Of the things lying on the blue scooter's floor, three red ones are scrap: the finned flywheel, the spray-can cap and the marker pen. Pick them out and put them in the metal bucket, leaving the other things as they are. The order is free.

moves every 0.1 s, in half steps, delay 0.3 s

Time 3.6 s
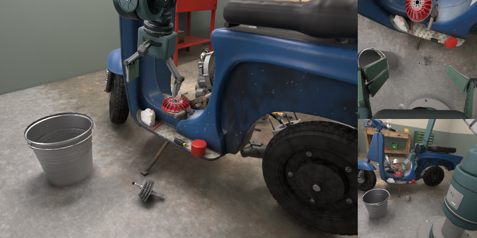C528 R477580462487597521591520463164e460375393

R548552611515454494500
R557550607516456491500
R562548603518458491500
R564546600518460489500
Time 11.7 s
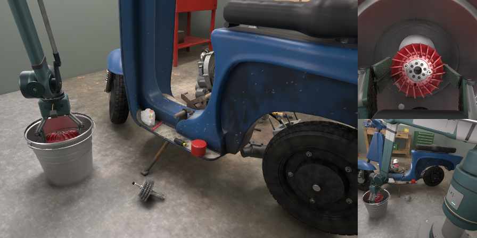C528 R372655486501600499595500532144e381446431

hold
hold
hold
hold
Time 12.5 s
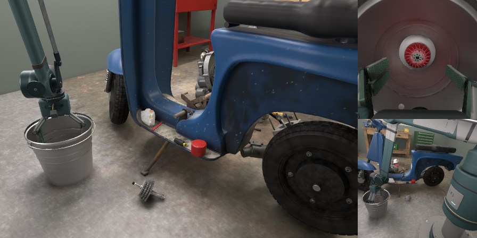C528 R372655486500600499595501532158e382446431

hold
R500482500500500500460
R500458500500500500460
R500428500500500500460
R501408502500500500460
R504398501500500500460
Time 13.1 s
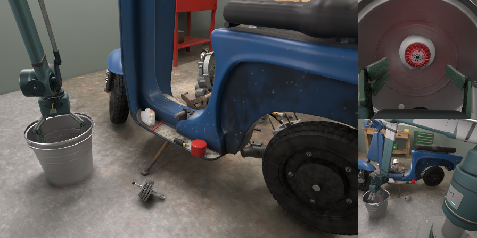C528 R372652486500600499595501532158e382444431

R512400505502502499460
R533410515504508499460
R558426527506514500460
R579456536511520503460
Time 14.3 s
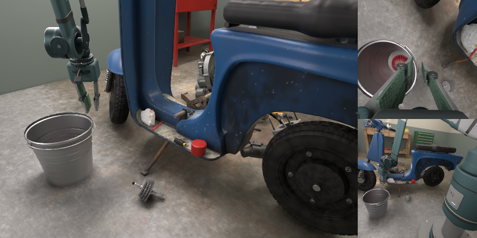C528 R408617501499598518600501501027e407411425

R606508516516524500500
R608512513513526501500
R607516509508524500500
R607522505506522500500
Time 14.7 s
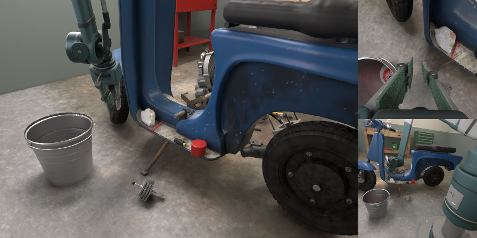C528 R432618505502596530598503482027e421413425

R604526500506522500500
R599538497504522501500
R588548496504520501500
R567558502502514499500
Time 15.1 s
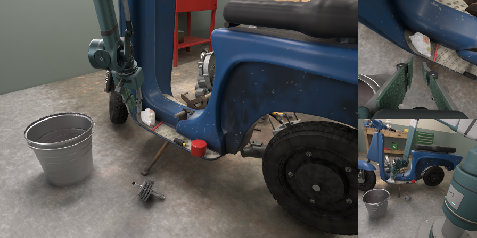C528 R455622507505594535594507465027e436417424

R544560508
R527550509501502498500
R516534506
R507518504
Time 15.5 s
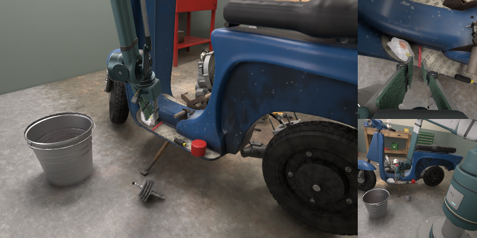C528 R472633507508593536589510455027e448428424

hold
R500500500
hold
hold
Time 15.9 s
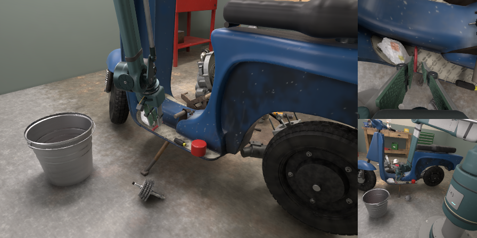C528 R476639509509593537589510455027e451437425

R498504501
R496508501
R494510502
R494510502
R494510502501502502500
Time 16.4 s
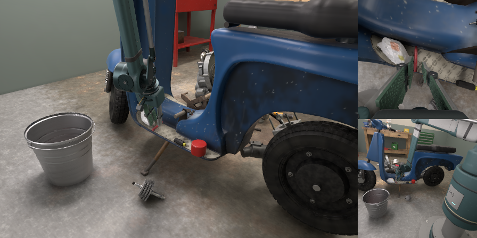C528 R475640509509593537589509454027e451437425

R494508502
R494508502
R496510499
R498512499
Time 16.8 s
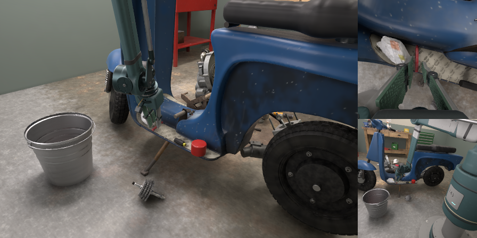C528 R474642509509593537588510454027e450439426

R500512500
R501510502
R500510500
R500512500
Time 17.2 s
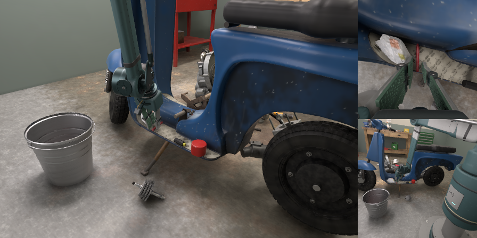C528 R473645509509593537588510454027e450441426

R500512500
R500500500
hold
hold
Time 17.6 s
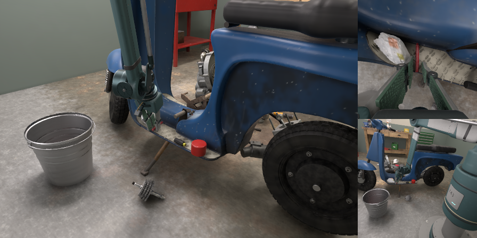C528 R473646509508593537588510454027e450443426

hold
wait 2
R501504502500500500473
R501506502
hold
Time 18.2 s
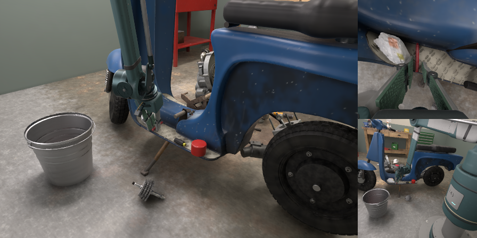C528 R473646509509593537588510454027e450443426

R500506500
hold
R504506499
hold
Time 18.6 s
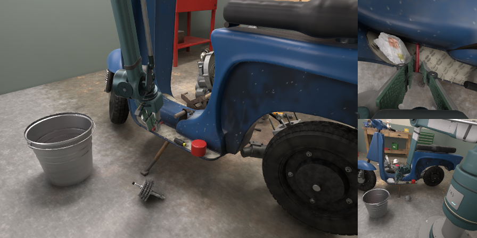C528 R473646509508593537588511454022e450443426

hold
hold
hold
R502480501499500498500
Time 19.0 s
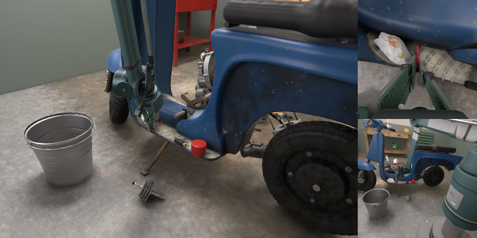C528 R473646509508593537588511454010e450443426

R500452500
R489424499499498498500
R475412501499496498500
R446422501498492499500
R416444499498488499500
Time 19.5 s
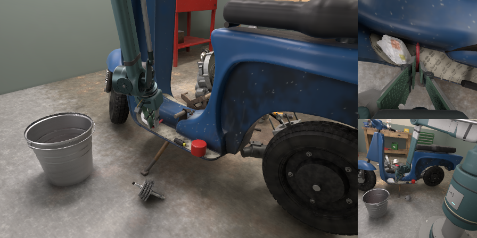C528 R473641509509593536588510454010e450438426

R399460497498486499500
R395472494498486499500
R393480489496484499500
R392482485492484500500
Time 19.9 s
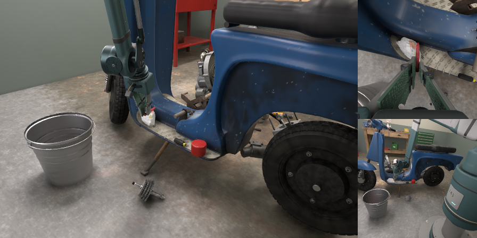C528 R462625509508593535591508459010e441422424

R393486482488482503500
R395490480484482502500
R395494475480482504500
R394496472480480502500
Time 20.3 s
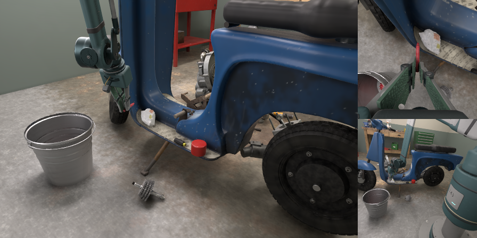C528 R438619507506594533595505469010e425415425

R396498469480480504500
R395498465480482502500
R398500462480480502500
R397504460480480502500
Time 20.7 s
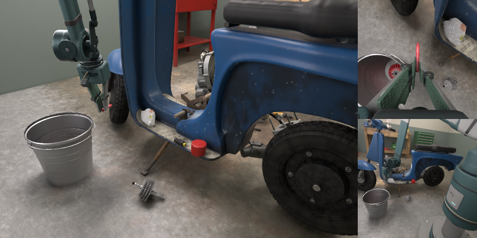C528 R414618501502598521598501482010e411411425

R401510457480482502500
R405518456480482502500
R423546462484484500500
R444576470488488501500
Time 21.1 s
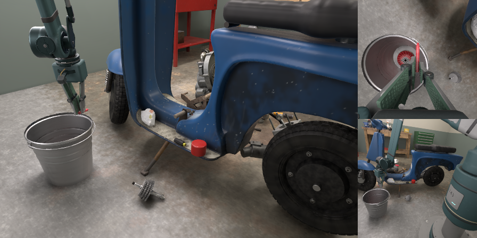C528 R391617493501600507600499497010e395411424

R468598484
R490604494
R500598500499500502500
R500584500
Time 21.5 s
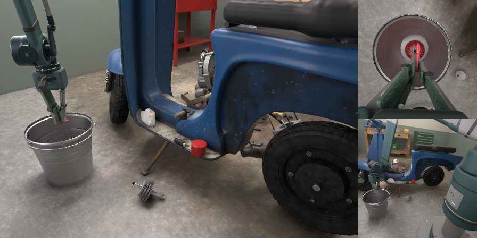C528 R374627485502600497600498509010e383420426

R500564500
R500546500
R500522500
hold
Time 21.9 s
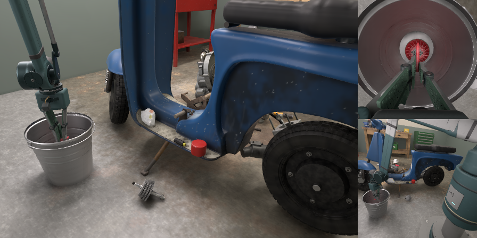C528 R372649484501600495600499509010e381440430

hold
R500500500
R500500500500500500522
hold
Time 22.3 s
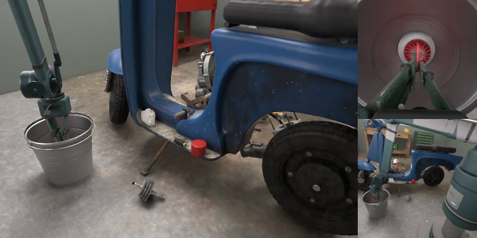C528 R372655484501600495600499509010e381446431

hold
hold
hold
hold
hold
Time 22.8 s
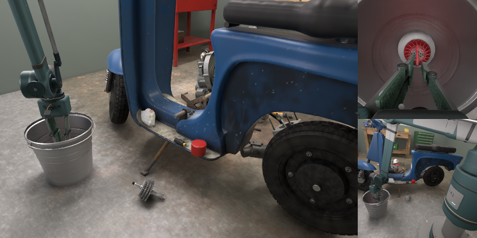C528 R372655484501600495600499509032e381446431

hold
hold
hold
R500478500500500500540
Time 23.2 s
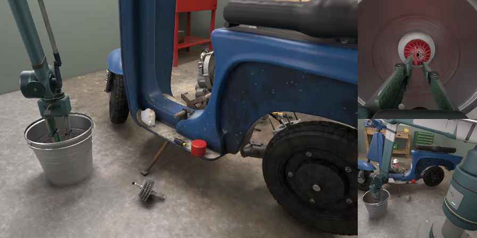C528 R372655484501600495600499509032e381446431

R500452500500500500540
R500426500500500500540
R502408499500500500540
R506396500500500500540
R514396504500502500540
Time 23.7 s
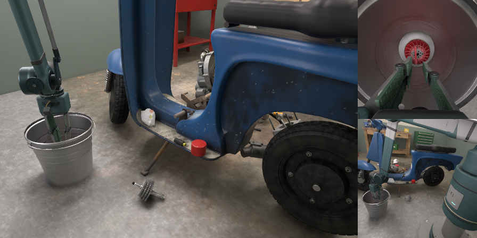C528 R372649484501600495600499509032e381441430

R535406513504504501527
R560422521509506502500
R584444526511508501500
R597462527513510501500
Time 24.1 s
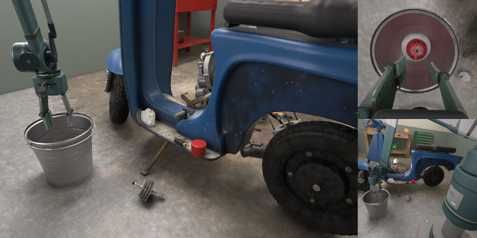C528 R374627484501600495600499509072e383420426

R603474527515510500500
R605476525515510500500
R606478522516510498500
R607476518515510496500
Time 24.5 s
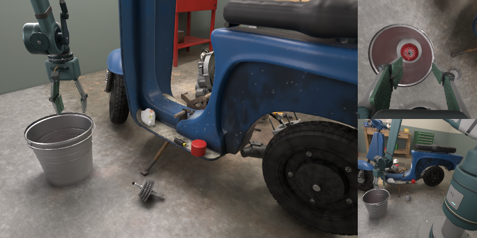C528 R390614489500600503600500503090e396407423

R608476513515510496500
R608480509515510496500
R609482504515512496500
R610484500515512494500
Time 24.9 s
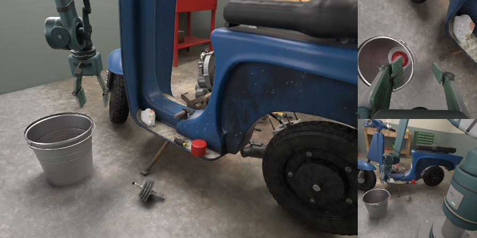C528 R413609494500599513600501496090e411402421

R609486494515510494500
R609490490513510494500
R609494482507510494500
R606498476498510494500
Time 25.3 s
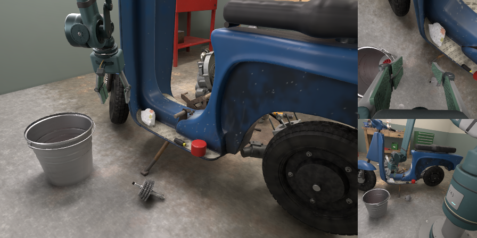C528 R437604495503597524599500487090e426398418

R605502468492508494500
R603510460486506496500
R597518452485506498500
R591524447485506498500
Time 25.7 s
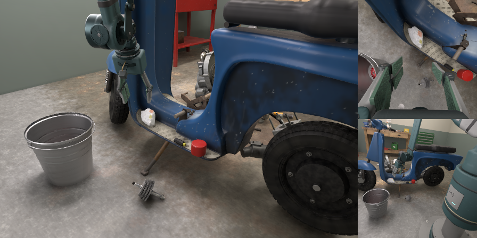C528 R458603492506596529598500482090e441397414

R589532446485506500500
R587540448485506500500
R588546457489508499500
R590550464494512500500
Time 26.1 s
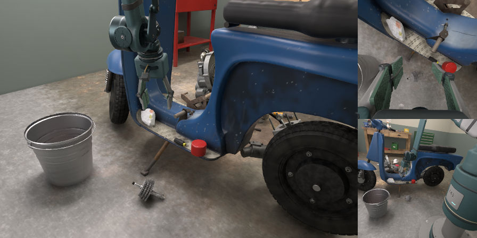C528 R482606481508598519597497477090e455399411

R591552468496514499500
R587550471497512497500
R578546476497512497500
R567538479498510499500
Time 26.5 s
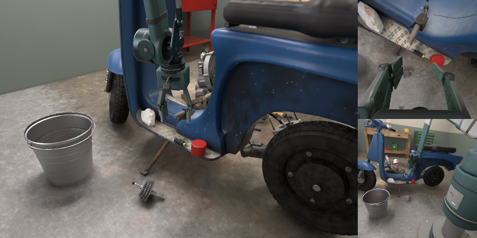C528 R502616471507599512596497471090e470408409

R551528483499508498500
R534518486
R517510493
hold
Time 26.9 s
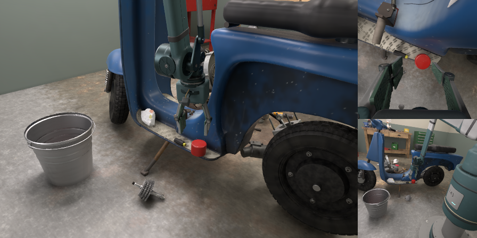C528 R520626466507599510593497463090e481418406

hold
hold
R500500500
R500502500
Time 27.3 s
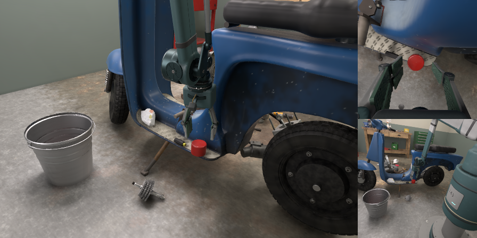C528 R524628464508599510592496461090e485421405

R498516501499500498500
R496532501498498499500
R497546503498498499500
R499554502499498498500
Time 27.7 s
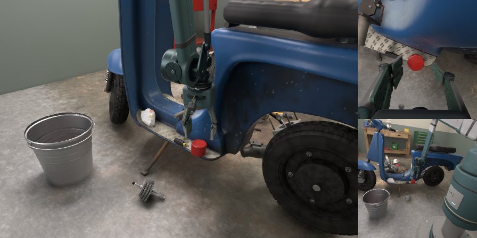C528 R524629464509599510592496461090e484421405

R498548501
R500538500
R500528500
R500522500
